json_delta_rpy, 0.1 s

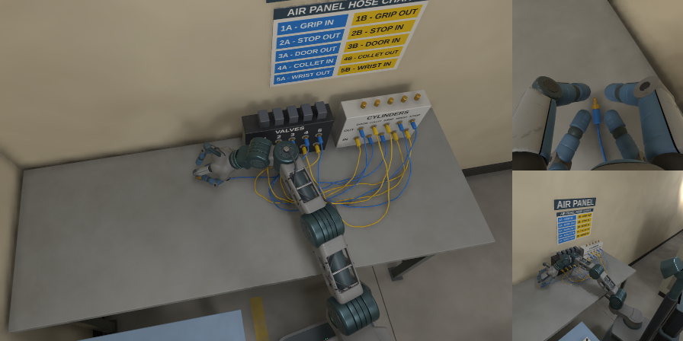R 790 295 73, 38 63 -68, 36 -78 -51, 32, tips 0 -26 158, 25 0 157, 0 25 157, -26 0 158. Base. Camera 176 332 1226, 43 -16 -89, -33 -94 1

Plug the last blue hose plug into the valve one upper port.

{"arm": {"position": {"x": -0.4, "y": 2.3, "z": -5.9}}}
